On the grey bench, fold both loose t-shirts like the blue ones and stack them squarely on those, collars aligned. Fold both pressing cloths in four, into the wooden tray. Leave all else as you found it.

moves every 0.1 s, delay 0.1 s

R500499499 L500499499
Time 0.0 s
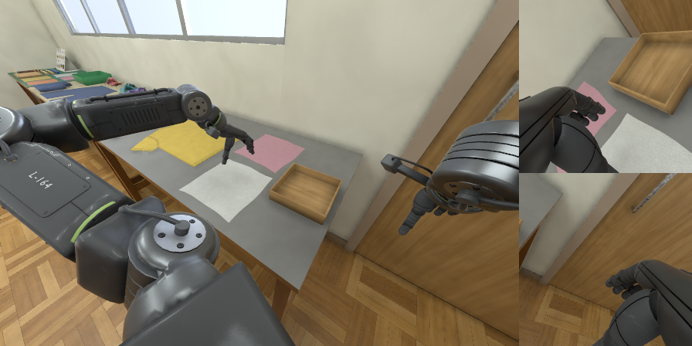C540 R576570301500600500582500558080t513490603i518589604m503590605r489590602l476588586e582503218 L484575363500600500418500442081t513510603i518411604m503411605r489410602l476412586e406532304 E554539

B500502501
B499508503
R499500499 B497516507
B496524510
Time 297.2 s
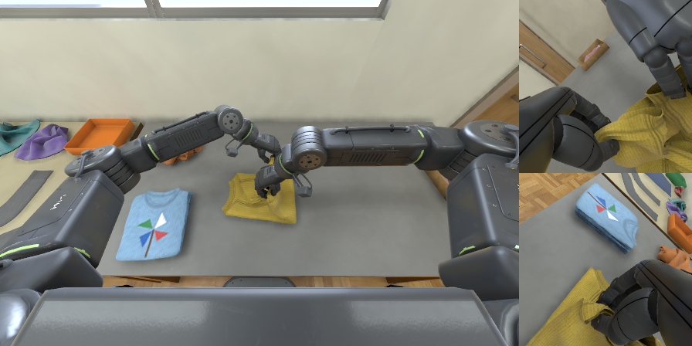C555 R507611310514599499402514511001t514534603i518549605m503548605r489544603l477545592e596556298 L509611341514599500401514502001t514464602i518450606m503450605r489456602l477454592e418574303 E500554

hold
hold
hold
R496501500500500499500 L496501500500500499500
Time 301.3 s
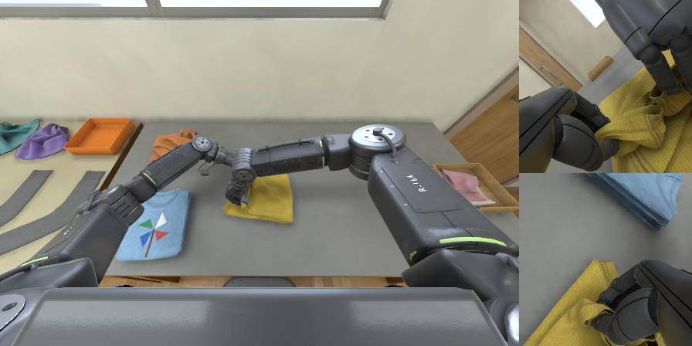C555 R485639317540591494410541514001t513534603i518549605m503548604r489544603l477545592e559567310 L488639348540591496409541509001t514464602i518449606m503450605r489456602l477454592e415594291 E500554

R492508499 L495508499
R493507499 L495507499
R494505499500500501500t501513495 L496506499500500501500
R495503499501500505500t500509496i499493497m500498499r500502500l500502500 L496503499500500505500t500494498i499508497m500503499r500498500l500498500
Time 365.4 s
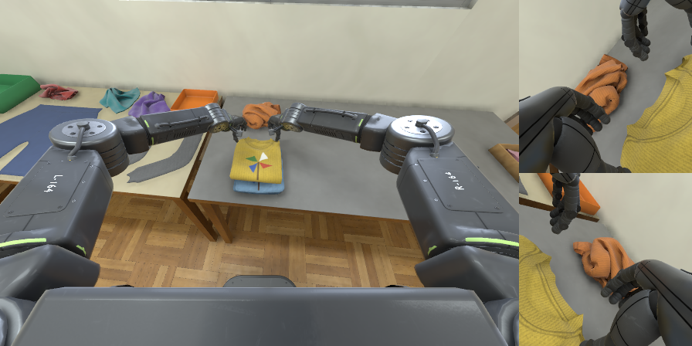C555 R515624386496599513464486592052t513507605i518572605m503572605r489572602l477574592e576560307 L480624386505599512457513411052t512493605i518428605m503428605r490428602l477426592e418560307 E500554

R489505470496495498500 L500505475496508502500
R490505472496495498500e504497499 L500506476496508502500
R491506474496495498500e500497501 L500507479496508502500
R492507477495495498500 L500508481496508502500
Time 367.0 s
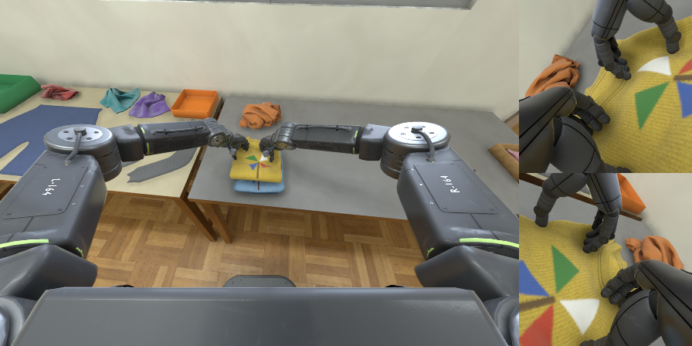C554 R508636370500600501451499587052t512507604i517572605m503572605r489572602l477574592e575564308 L480636373500600501438501422053t512493604i518428605m503428605r490428602l477426592e417563307 E500554

Rt501499500 Lr499500500
R501511500 Lt501500500
Rm501499501 Lr499499500
Ri501500501 Lt502500500
R501509499 L499508499m501499501r500499500
R501506499t502499501m501499501 L499506499i501501501
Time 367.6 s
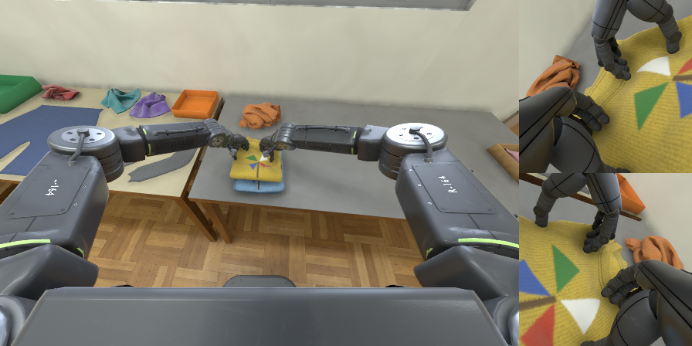C554 R508636371500600501451499587052t512507604i517572605m503572605r489572602l477574592e575564309 L481636374501600502438502422053t512494604i517428605m503428605r489428602l477426592e417563308 E500554

R501504499 L500503499m501499502
R501502499i501501500 L500501499
R501501499 L500501498
R501501497499499500500m501500500 L501502497
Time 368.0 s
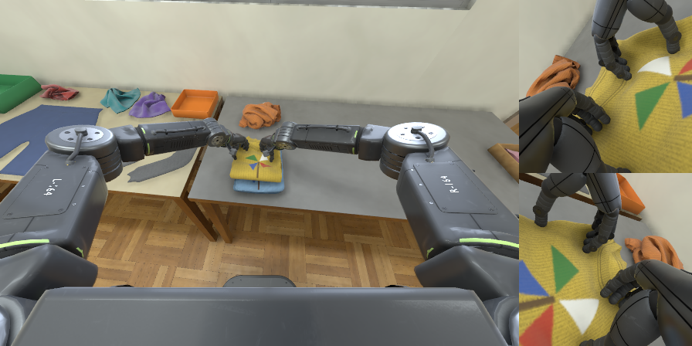C554 R508635371500600501451499587052t513507605i518571606m503572605r489572602l477574592e575564308 L480635373501600501438501422053t513494604i518428606m504428605r489427602l477426592e417563307 E500554

R502502496 L502502494
R504502494500498500500 L503502492499499500500t501499501
R505502492500498500500t500499500m500499500r500498500l500498500e505497499 L505502489499498500500
R506502489500497500500t500504500i499497500m499498500r500494500l500494500 L506502487499497500500m500499500
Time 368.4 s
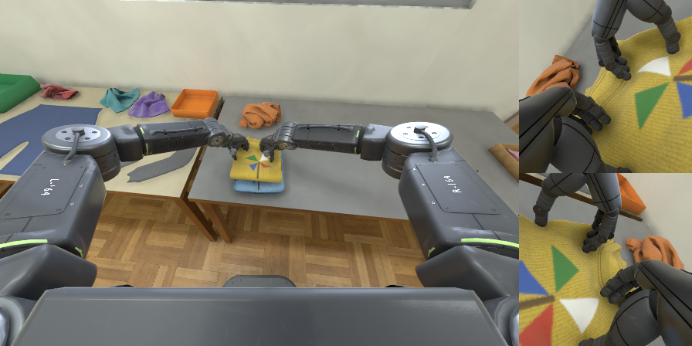C555 R509635369500600500450499587052t514508605i518573606m504573605r489572602l477574592e577563307 L481635372501600501439501421053t513493605i518428606m503427606r489427602l477426592e416562306 E500554

R507502488t499507500i499494500m499496500 L507502485i500498499m500500499r500502500l500501500
R508502487499497500500r500495500l500496500 L508503484499497501500t501495499i500501499m500502499r500505500l500504500
R508502488499497500500i500494500m500495500r500495500l500496500 L508503484t501489499i500504500m500505499
R508502488499497500500t500499500i500494500m500494500r500494500l500495500 L508502484499497500500t502485498i500508500m500506499r500504500l500503500
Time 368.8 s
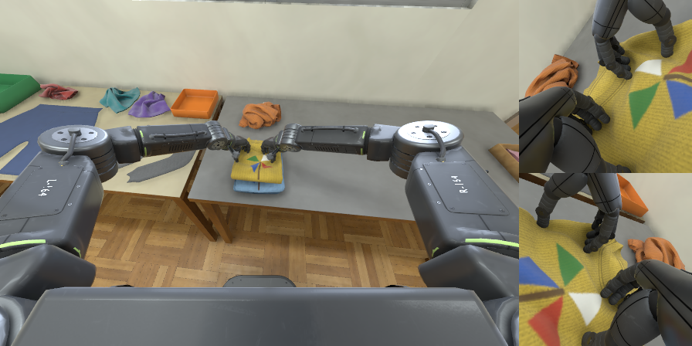C555 R510635366500600501448499585041t513516605i517570606m503570605r489567602l477568592e580562306 L483635368500600501441501419052t512491605i518427605m503427605r489429602l477428592e415562305 E500554

R508502489500497499500r500494500l500495500 L507502485499497500500t502490499m500506500r500504500l500504500e499501499
R507502489500497499500i500494500m500496500r500495500l500496500 L506502487t501496499m500506500r500506500l500505500
R507502491m500497500r500496500l500497500 L505502489500498500500i500504500m500505501r500507500l500506500
R505502493t499497500l500497500 L505502491t501502501l500505500
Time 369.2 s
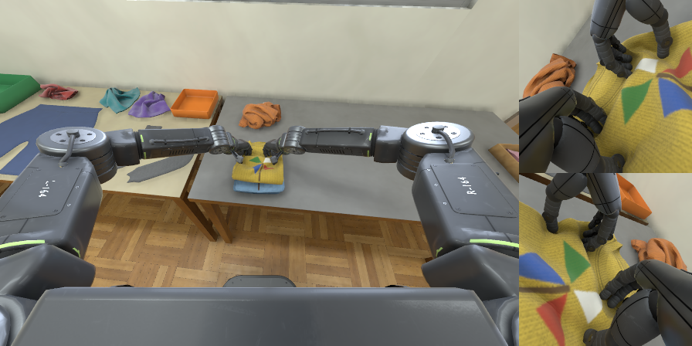C555 R512635363500600501445499583036t513518604i517568606m503566605r489561602l477563592e583561304 L484635364500600500443500418034t512479603i518432605m503432605r489434602l477433592e414563305 E500554

R504502495499499500500m500497500r500498500 Lt501503501
Rr500498500 L502502495499499500500m501503500r500503500l500502500
Lm501503500l500502500
Rl500499500
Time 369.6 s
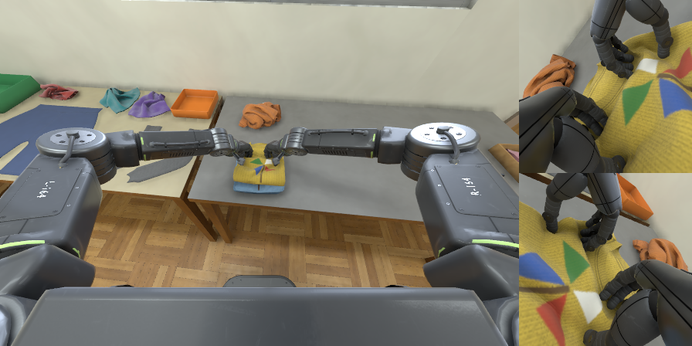C555 R513635362500600500444499583035t513517604i517567606m503564606r489559603l477560592e584561304 L486635362500600501444501417034t512481604i517434605m503435605r489439602l477438592e414563305 E500554

Lt501502501
hold
L500502498m500502500
Rt500496501i500499500m500501500r500503500l500503501 Lt501505500i500499500m500499500r500497500l500497501
Rt500491501i500504500m500506500r500510500l500510501 L500501498t501510500i500495500m500494500r500491500l500492501
Rt500488500i500507499m500509499r500511500l500515500 Lt501513500i500493500m500491500r500488500l500486500
Rt500489499i500506499m500509499r500511500l500511499 Lt501512500i500493500m500492500r500489500l501490499
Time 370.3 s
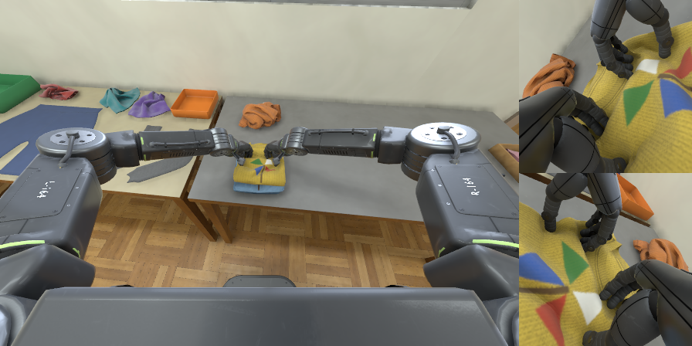C555 R513635362500600500443500582039t513515605i517568606m503566606r489562603l477563593e584561304 L486635362500600500445500417038t512484604i517433605m503434605r489437602l477436593e414563305 E500554

Rt500490499i500506499m500507499r500508499 Lt501510500i500494500m500493500l501495499
Rt499492499m500505500l500503499 Lt501507500m500494500l500497499
Rt499492500 Lt501506500i501496500
Ri500503501m500503501r500501500l500501500 Lm500496501
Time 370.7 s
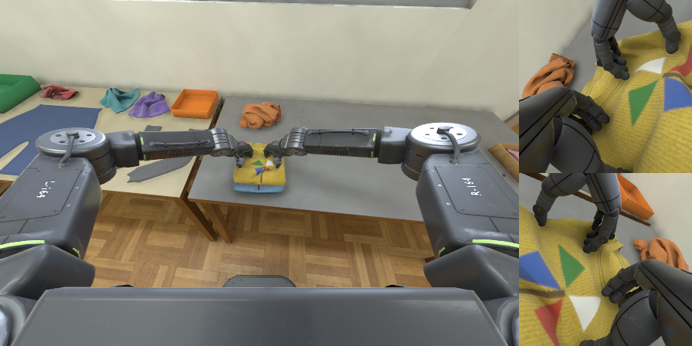C555 R513635362500600500443500582055t513506604i517574605m503574604r489573602l477574592e584561304 L485635362500600500445500417056t512496604i517427605m503427605r489427602l477426592e414563305 E500554

hold
Ri501502501 Lt500501500i500499500m500498501r500501500l500502500
R501501499t500499500r500498500l500499500 Lt500492500i500503500m500502500r500504500l500505501
R501500499t501508500i500497500m500498500r500496500l500496500 L501500499t500485500i500507500m500504500
R501496499t501516500i500493500m500496500r500496500 L501496499t501480499i500510500m500505500l500503500
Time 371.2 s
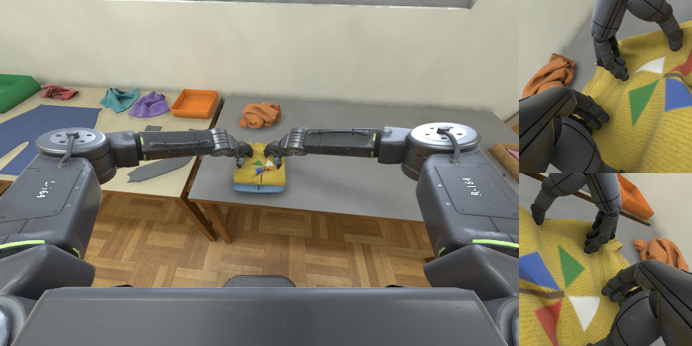C555 R513635362500600500443500583059t512503604i518575606m503575605r489573602l477574592e584561304 L485635362500600500445500417056t513495605i518426605m503427605r489429602l477427592e414563305 E500554

R500491499t501521499i500490500m500494500 L500491499t501486499m500505500r500504500l500504500
R500486499t501515499m500494500r500496500l500497500 L500486499t500493499i500507500m500507500r500507500l500507500
R500483498501500500500t500507499i500493499m500493500r500493500l500493500 L500483498i500505499m500507499r500510500l500509500
R500484497502501501500i500494499m500492500r500490500l500490500 L500484497502500499500m500506500r500509500l500508500
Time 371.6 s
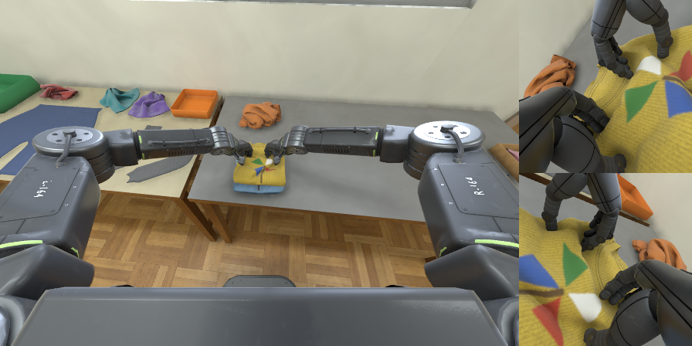C555 R513632361500600500444500583032t514522604i518565606m504569605r489569602l477570592e585559303 L486633362500600500445500417032t513479604i518436606m503433605r489435602l477434592e413561304 E500554

R500487495504501502500t499499500r500491500l500491500 L500487497504500498500t500501500i500502500m500504500r500506500l500506500
R500491491507502504500t499491501i500503500m499500500r500502500l500503500 L500490495507500496500t500508501i500496501m500498501r500495500l500494500
R500493486508502505500t499485501i500510500m500508500r500510500l500511500 L501492491509499495500t500513501i500491501m500491501r500488500l500488500e489505493
R500494481510503507500t500484500i500512500m500511500l501512500 L502493487510499494500t500514501i500489500m500489500r500488500l501487500
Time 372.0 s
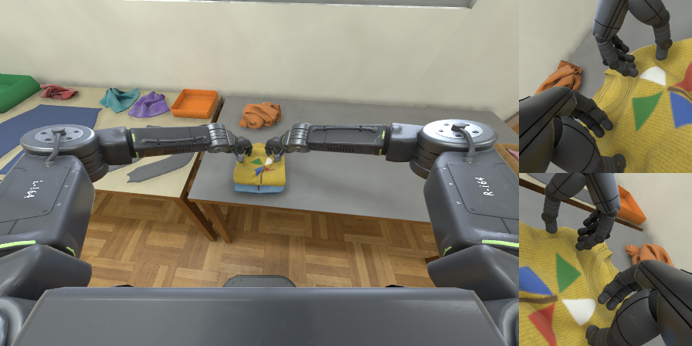C555 R513629360498600504445496583029t513520604i518562605m503563605r489560602l477562592e588559302 L486629361502600504445504417031t513481604i518438605m503437605r489441603l477439592e411561303 E500554

R499494477510503507500r500509500 L503494484510499493500r500490500
R499495475511503507500t500495500e519518484 L503495483510500493500
R498496475510503507500l500501500 L503496483511500493500l500498499
R499498477510503507500 L502497484511499493500i500499500
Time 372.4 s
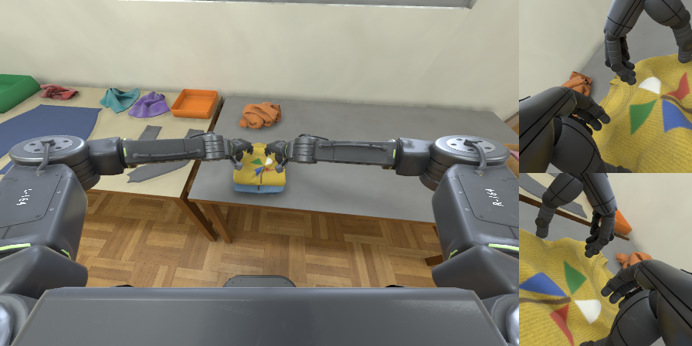C555 R513626354490598517449480584056t513505604i518573605m503573605r489573602l478574592e595566296 L487626357510598516446519418055t513495605i518427605m503427605r489426603l477426592e404566298 E500554

R499499481510503507500r500501500l499502500 L501498486510499493500
R500501486508502505500 L500501489508499494500
R500503490506501504500 L500504492506500496500
R500509494 L499510494
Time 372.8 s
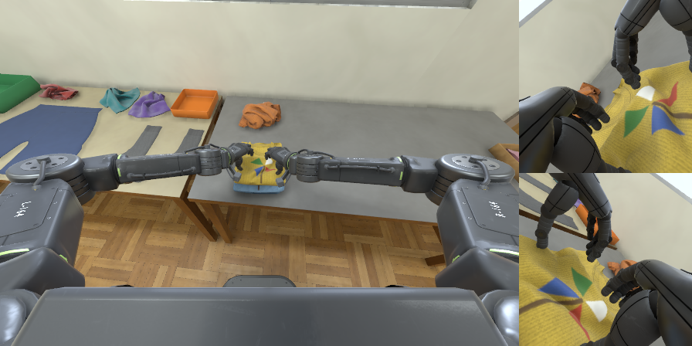C555 R512626349485595527453469583056t512505605i518573605m503574605r489574602l477575592e599571292 L487626353516595526449531420056t513495605i518426605m503427605r489426603l478427592e401571294 E500554

R499515496502500501500 L500515496
R499518498 L500518497
R500517498 L500517497
L500511498
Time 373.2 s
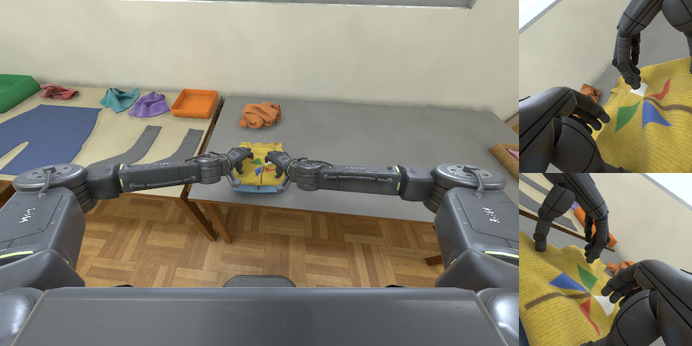C555 R512631347483594530453466582056t512505605i518573605m503574605r489574602l477575592e598576290 L487631352518594529449534421056t513495605i518426605m503427605r489426603l478427592e401576292 E500554

R501506498 L500506498
Lt500501499
Rt501498500 Lt500502499
hold
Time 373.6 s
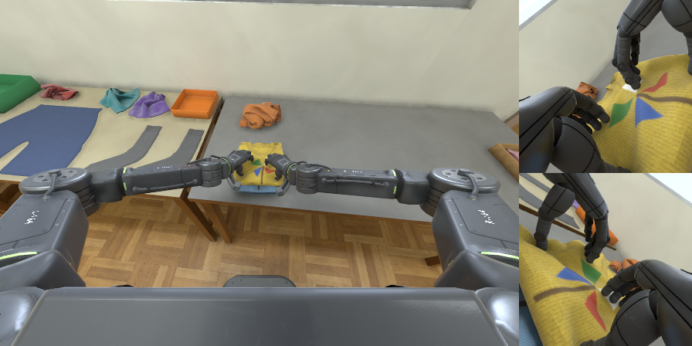C554 R512632347483594530453466582054t512507605i518573605m503574605r489574602l477575592e598577290 L487632352518594529449534421054t512493605i518426605m503427605r489426603l478427592e401577292 E500554

Rt501497500 Lt501503500
L500501499t501504500
R500501498t501496500 L500501497
R499501497 L499501496
R499501495 L499501494
R499501495t501495500 L499500493t502505501
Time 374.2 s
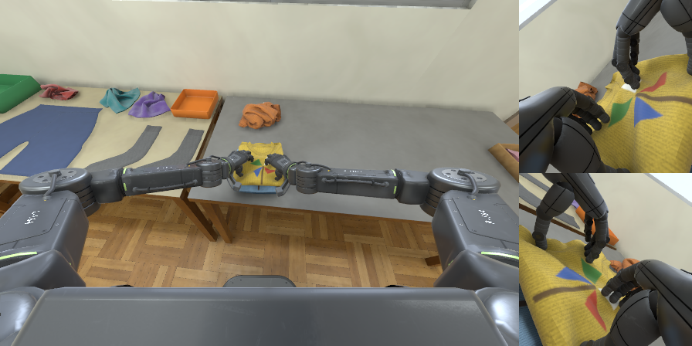C555 R512632347484594529453466582054t512507605i518573605m503574605r489574602l477575592e598577290 L487633351518594529449534421054t512493604i518426605m503427605r489426603l478427592e401577292 E500554

R500501494t502495500 L499500492t502506501
Rt503494500
Lt502507500
Rt503493499 L500501497t502508500
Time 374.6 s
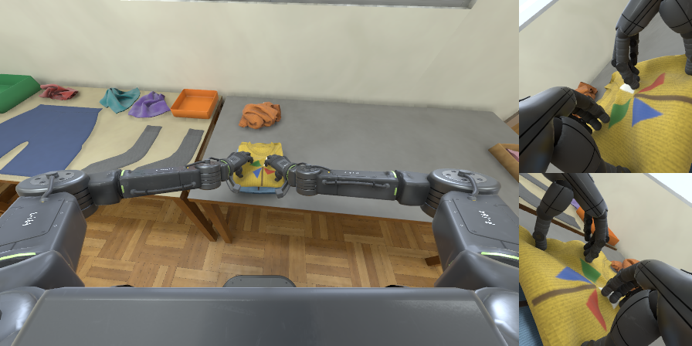C555 R512632346484594530453466582054t512507605i518573605m503574605r489574602l477575592e599577289 L487632349518594529449534421053t512492605i518426605m503427605r489426603l478427592e400578291 E500554

Lt502509499
Rt503492499 Lt503509499
Rt503493500
Rt503493500 Lt503509499
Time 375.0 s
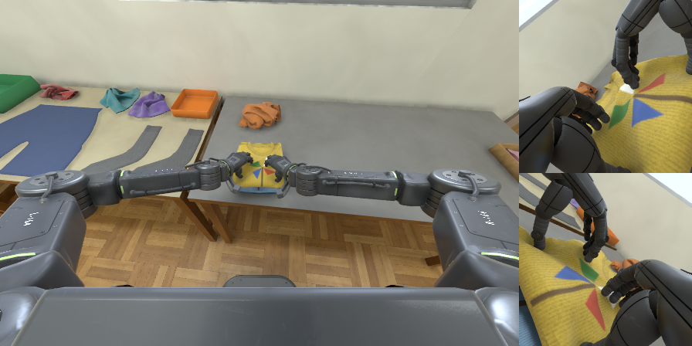C555 R512632346484594530453466582056t513505604i518573605m503574605r489574602l477575592e599577289 L487632349518594529449534421055t513494604i518426605m503427605r489426603l478426592e400578291 E500554

Lt503509499
hold
Lt502509499
Rt502493500 Lt502509499
R500498498 L500498498
R500492498 L500493498
R500485499 L500486499e498490503
R500479500 L501480500t501506500e498487504
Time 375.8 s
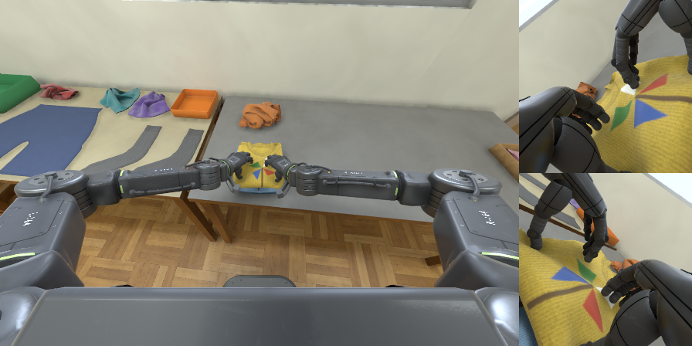C555 R512631345484594529453466582059t514501605i518573605m503574605r489574602l477575592e599576289 L487631349518594529449534421060t514499604i518426605m503427605r489426603l477425592e399577291 E500554

R500476501t500499500i500501500m500501500 L500477501t499502500m500499500e498484505
R501477502499500500500t499504500 L500477501499501500500t498495501
R503478503498499499500t498504500i500502500r500501500l500502499 L498478503498502501500i500499500m500498500r500499500l499498499
R507480505497499498500t498504500m500501500e504475506 L495480506497503502500t499495500m500499500
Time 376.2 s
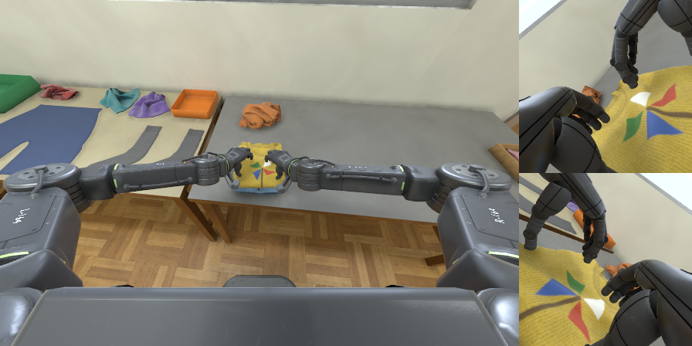C555 R512624346483594529453467582061t514501604i518574605m503574605r489574602l477575592e600572290 L487625350518594528449534421062t513500604i518426605m503426605r489426603l477425592e398571292 E500554

R512481507496498497500t499501500m500502500r500502500l500503499e506473504 L491480509496504503500i500498500m500498500r500498500l500497499
R518481509495498497500i500501500 L487481512496505503500m500499500
R524482511495498497500t500499500i500502500m500502500r500502500l499504499 L482482515496505504500t500501500i500498500m500498500r500498500l500496499
R529484513495498497500l500502499 L478484518496505503500m500499500
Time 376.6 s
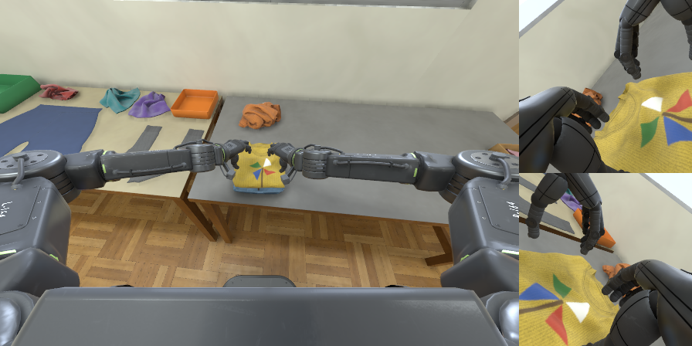C555 R516619348485596525451471582060t513503604i518575605m503576605r489576602l477576591e602565291 L484619352517596524445529422060t513497604i518425605m503424605r489424603l477424591e397565293 E500554

R533486515496498498500t500498500r500502500l500502499 L474485520496505503500t500502500i500498500m500498500r500498500l500498499
R536489516496498498500m500501500 L471488521496505503500m500499500
R537491517496498498500i500501500m500501500 L470490522496504503500m500499500
R536493516496498497500m500501500 L471492522496504503500t500501500l499497499
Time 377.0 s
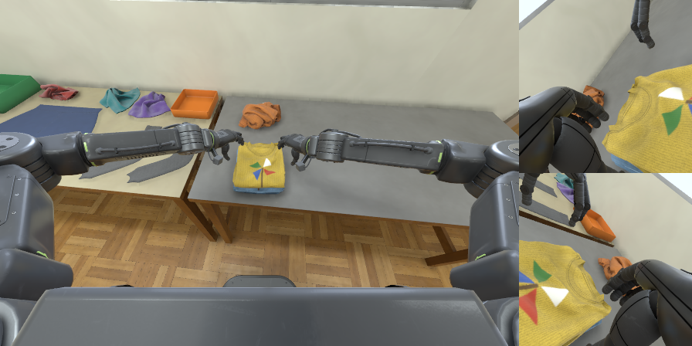C555 R527614353488597519448477582063t513501604i518577605m503577605r489578602l477577591e608555287 L475614359514597518439523424064t513499604i518422605m503422605r489422603l478423591e395553294 E500554

R535494515t500499500i500501500m500501500r500501500l499503499e506480495 L473494521497503502500i500499500m500499500r500499499e506472505
R531496513498499498500m500501500 L475495519497502502500e506477504
R524497510 L480496514r500499500e505487504
R514498506499500499500 L488497508499501501500e503493502
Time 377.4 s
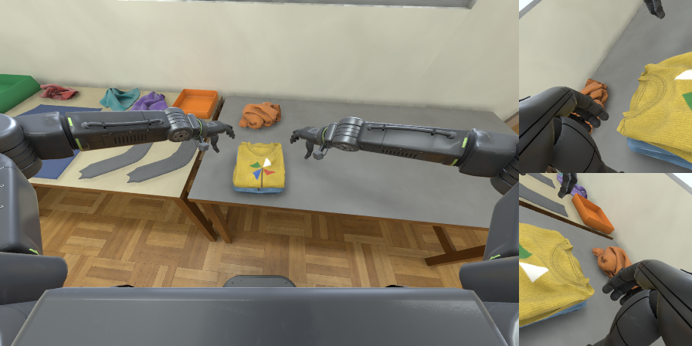C555 R539612358490598516446481582065t513500604i518578605m503578605r489579602l477579590e610549285 L466612366512598514435518426065t513499604i518422605m503422605r489421602l477420590e396545295 E500554

hold
hold
hold
hold
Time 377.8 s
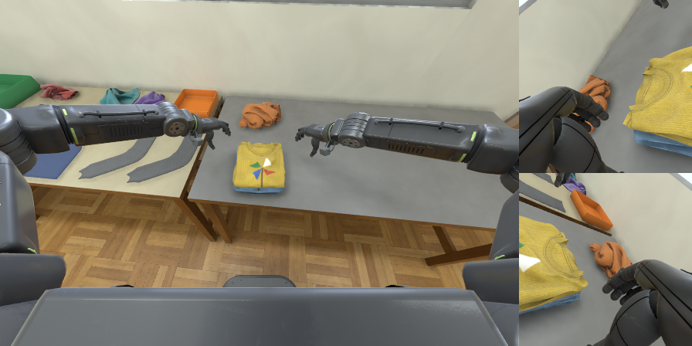C555 R541612359490598515446482582065t513500604i518578605m503578605r489579602l476580590e610549285 L464612368512598513435517426065t513499604i518422605m503422605r489421602l477420590e397544295 E500554

hold
hold
R500500499
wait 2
B502499500
B508494498
B518487496
B528480493
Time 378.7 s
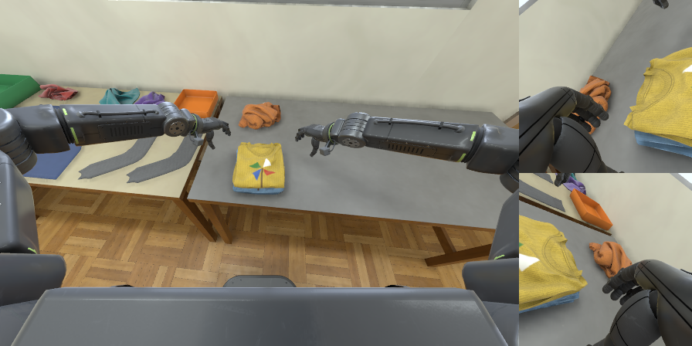C554 R541612360491598515446482582065t513500604i518578605m503578605r489579602l476580590e611549286 L464612368512598513435518426065t513499604i518422605m503422605r489421602l477420590e398544296 E500554

B536474491
B543469489
R501500499 B549465488
L500499498 B552462488
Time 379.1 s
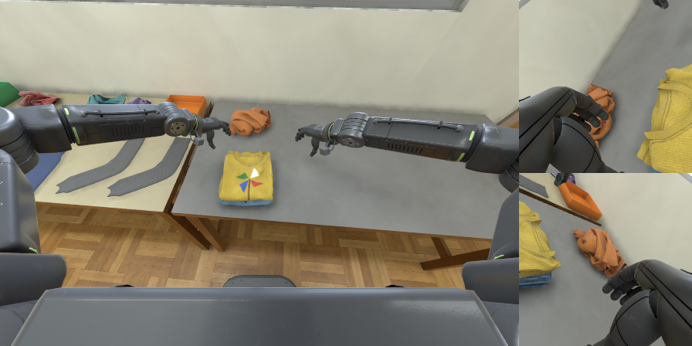C555 R541612360491598515446483582065t513500604i518578605m503578605r489579602l476580590e610549286 L464612368512598513435517426065t513499604i518422605m503422605r489421602l477420590e397544295 E500554

B552462488
B551463487
B548465488
B543468490
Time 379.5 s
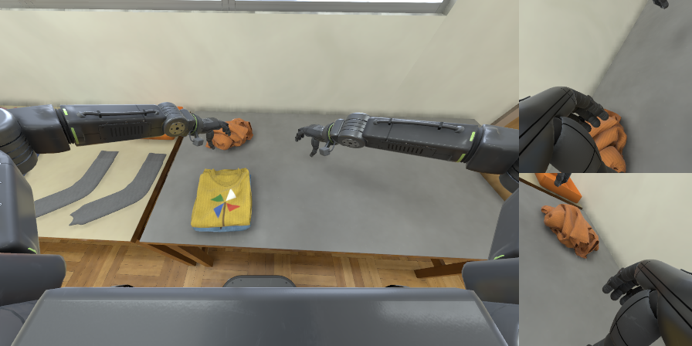C555 R541613359490598515446482582065t513500604i518578605m503578605r489579602l476580590e612549287 L464612368512598513435517426065t513499604i518422605m503422605r489421602l477420590e399544297 E500554

B536474491
B528480493
B518487495
B508494498
